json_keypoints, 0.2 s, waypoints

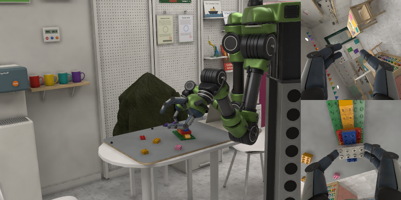R 373 -383 826, -5 10 -99, -97 -24 2, 58, tips 0 -37 145, 12 38 147, -12 38 147. L 491 550 1113, 91 28 -29, -39 38 -84, 43, tips 0 30 145, 12 -29 146, -12 -29 146. Base. Camera 512 1730 1422, 3 -98 -20, -100 -2 -4
{"right": {"points": [379.1, -395.6, 945.5, 410.8, -374.1, 825.3, 335.4, -392.7, 827.2], "thumb": [0.0, -36.9, 144.9], "index": [11.5, 37.7, 146.6], "middle": [-11.5, 37.9, 146.7]}, "left": {"points": [380.9, 516.5, 1147.7, 478.4, 562.1, 1086.2, 502.7, 538.2, 1138.9], "thumb": [0.0, 30.5, 145.3], "index": [11.5, -29.4, 146.3], "middle": [-11.5, -29.4, 146.3]}, "base": [0.0, 0.0, 0.000]}

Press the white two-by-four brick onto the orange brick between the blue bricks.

{"right": {"points": [376.4, -384.4, 944.7, 403.6, -374.7, 824.0, 342.3, -389.6, 825.5], "thumb": [0.0, -15.7, 140.2], "index": [11.5, 18.9, 143.6], "middle": [-11.5, 19.2, 143.7]}, "left": {"points": [380.8, 516.5, 1147.9, 478.2, 562.2, 1086.1, 502.7, 538.1, 1139.1], "thumb": [0.0, 30.2, 145.5], "index": [11.5, -29.7, 146.3], "middle": [-11.5, -29.7, 146.3]}}
